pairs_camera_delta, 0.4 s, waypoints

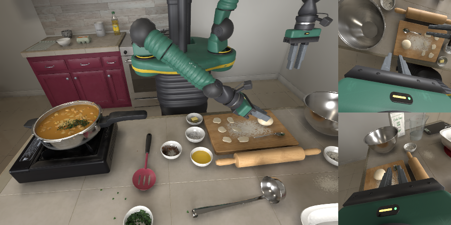R 385 13 747, 87 38 31, 2 60 -80, 20. L 526 -197 782, 6 87 49, -100 7 0, 22. Base. Camera 626, -5 -80 -60

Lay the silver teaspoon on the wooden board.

R: position x=-13 y=-26 z=-20 rotation rx=+0.1 ry=-0.2 rz=-0.3 | L: position x=+0 y=+0 z=+0 | base forward=+0 left=+0 turn_left=+0.0
